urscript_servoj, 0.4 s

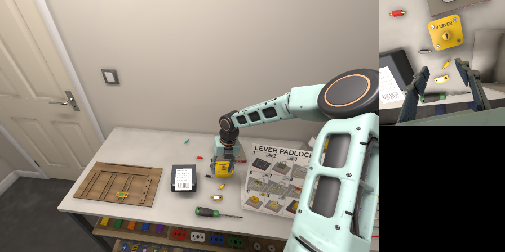R joints 28 50 47 105 -49 47 36, 510 59 111, -1 1 -100, 15 -99 -1, 66. Torso joints 446. Base. Camera 4 146 773, 77 10 -63, 13 -99 0
servoj([0.4907, 0.8801, 0.8152, 1.8370, -0.8546, 0.8258, 0.6209])
rq_move(134)
set_torso([0.446])
set_base([0.000, 0.000, 0.0000])

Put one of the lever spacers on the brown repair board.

servoj([0.4300, 1.0488, 0.8170, 1.4379, -0.8248, 1.0217, 0.4276])
